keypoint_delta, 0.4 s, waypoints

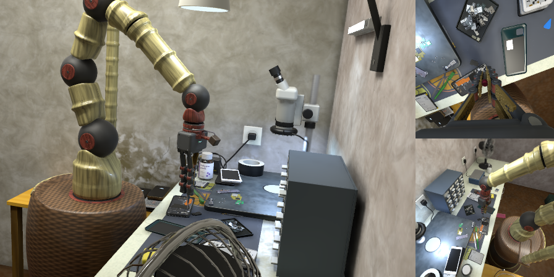R -25 422 1186, -1 100 0, -55 0 -84, 8. Camera 519, 2 22 98, 100 -8 0

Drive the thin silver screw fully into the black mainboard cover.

R501501500504499485497499517
